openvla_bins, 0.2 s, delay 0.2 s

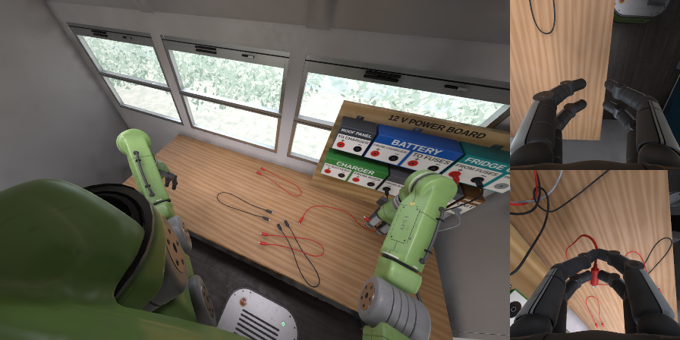R 443 200 644, 0 62 79, -73 54 -43, 0, tips 18 -1 146, 18 8 147, -18 10 145, -18 -11 145. L -363 81 717, 0 64 76, -38 71 -60, 26, tips 18 21 147, 18 -21 147, -18 -21 147, -18 21 147. Base. Camera 823, 0 -65 -76

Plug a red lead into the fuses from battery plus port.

151 131 119 126 162 169 0 128 128 128 128 128 128 128 128 128 128 128 128 128 128 128 128 128 128 52 128 128 128 128 128 128 128 128 128 128 128 128 128 128 128
